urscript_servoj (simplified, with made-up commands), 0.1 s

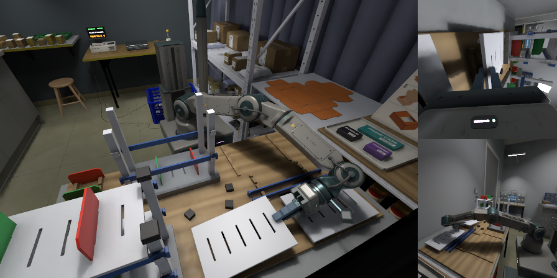R joints -25 66 -19 44 -39 96 24, 707 27 886, -10 -87 -48, -5 -48 88, 13. Torso joints 391. Base. Camera 881 -272 1420, -70 33 -63, 44 90 -1
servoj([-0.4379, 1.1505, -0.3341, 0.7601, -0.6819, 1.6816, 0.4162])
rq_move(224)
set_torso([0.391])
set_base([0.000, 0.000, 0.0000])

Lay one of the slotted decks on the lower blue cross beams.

servoj([-0.4451, 1.1447, -0.3564, 0.7450, -0.7093, 1.7108, 0.3871])
rq_move(255)
set_base([0.000, 0.000, 0.0001])
